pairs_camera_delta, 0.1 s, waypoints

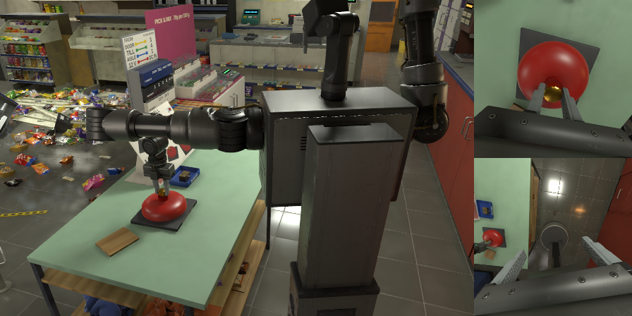R 299 -383 1203, 2 88 47, 100 -4 4, 110. L -294 130 1347, 2 88 47, 96 11 -26, 31. Base. Camera 1623, -2 -88 -47

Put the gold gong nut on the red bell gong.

R: position x=+1 y=+0 z=+1 | L: position x=+0 y=-1 z=-1 rotation rx=+0.7 ry=+29.2 rz=+15.4 grip=-11
